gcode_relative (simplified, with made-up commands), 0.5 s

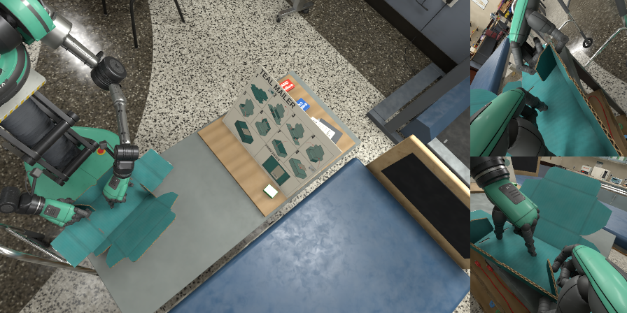R 440 -141 32, 10 40 -91, 99 5 13, 25, tips 16 19 106, 17 75 107, 6 43 74, -10 40 66, -21 39 60. L 514 -38 15, 14 -1 -99, 5 100 0, 62, tips 14 6 124, 14 -95 127, 7 -45 63, -10 -43 56, -22 -42 51. Base. Camera 910 -120 1141, -11 37 -92, 84 53 12

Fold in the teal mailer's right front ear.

T1 G91 G1 X-0.2 Y10.2 Z-4.1 A0.9 B0.9 C0.1 S13.7
T1 M100 (thumb) 0.5 8.5 -1.6
T1 M100 (index) 0.9 -8.8 -2.5
T1 M100 (middle) 0.0 0.0 -3.1
T1 M100 (ring) 0.0 0.0 -3.2
T1 M100 (little) 1.0 0.0 -3.1
T2 G91 G1 X0.0 Y0.0 Z0.0 A0.0 B0.0 C0.0 S46.4
